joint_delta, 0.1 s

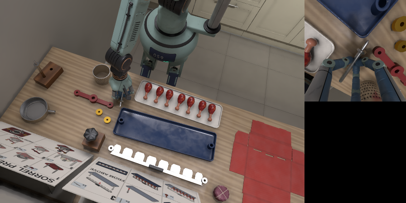R joints 17 25 122 9 24 55, 384 -119 27, 4 1 -100, 17 -99 0, 4, tips 0 -15 145, 5 6 141, -5 6 141. Torso joints 280. Base. Camera 826 71 910, -46 -5 -89, -27 96 9

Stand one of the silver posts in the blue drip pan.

R501472498491530509522t500529480i473481474m526482475 B500500500
